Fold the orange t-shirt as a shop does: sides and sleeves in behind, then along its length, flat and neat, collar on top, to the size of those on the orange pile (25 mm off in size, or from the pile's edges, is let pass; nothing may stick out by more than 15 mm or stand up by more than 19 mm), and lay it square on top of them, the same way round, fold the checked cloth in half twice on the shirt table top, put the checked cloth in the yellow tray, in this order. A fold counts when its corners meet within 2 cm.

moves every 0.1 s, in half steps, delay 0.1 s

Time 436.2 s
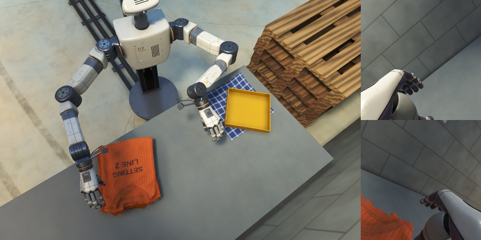C566 R419764271526587457522452415094t515492624i521600626m504602625r487603622l472600605e365747385 L545753342521591463455542578060t515491624i521416625m504416625r488415622l472413609e570731448

R418498514500512500500 B500500524
R418500514500510500500 B500500525
R415500513500510500500 B500500525
R418500514500510500500 B500500525
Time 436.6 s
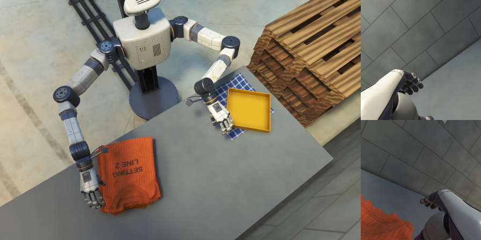C566 R419764271526587457521452415094t515492624i521600626m504602625r487603622l472600605e363747385 L556753349523591465449542575060t515491624i521416625m504416625r488415622l472413609e573732457

R419500513501510502500 B500500524
R420500515501510502500 B500500524
R422500514500510500500 B500500523
R422502514502510499500 B500500523
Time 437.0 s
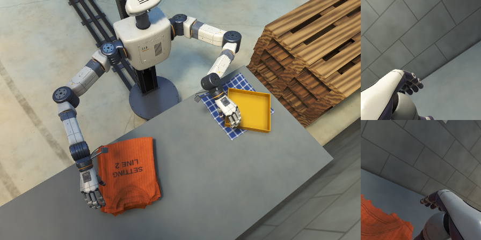C566 R419764271526587457522452415094t515492624i521600626m504602625r487603622l472600604e362747384 L567753358526591467444542571060t515491624i521416625m504416625r488415622l472413609e576732467

R425502512502510499500 B500500522
R430500511500510500500 B500500521
R432500510500508500500 B500500520
R434500511500508500500 B500500520
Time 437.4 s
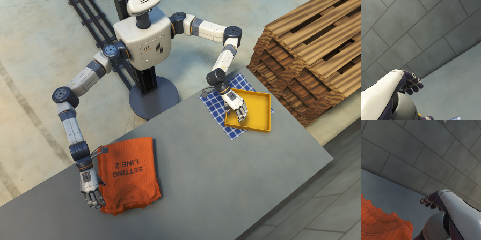C566 R419764271526587458521452415094t515492624i521600626m504602625r487603622l472600604e362747384 L576753366528591468439542567060t515491624i521416625m504416625r488415622l472413609e578732475

R436500510500508500500 B500500519
R441500510500508500500 B500500518
R444500508500506500500 B500500517
R449500507500506500500 B500500516
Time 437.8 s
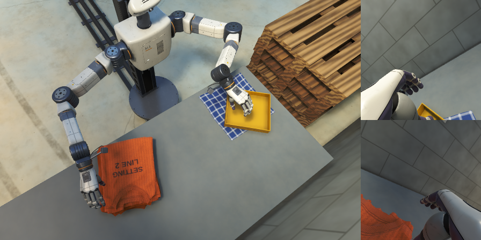C566 R419764271526587457521452415094t515492624i521600626m504602625r487603622l472600604e362747384 L584753373530591470435542563060t515491624i521416625m504416625r488415622l472413609e579732483

R451500508500506500500 B500500514
R456500508500506500500 B500500513
R460500507500506500500 B500500512
R466500506500504500500 B500500510
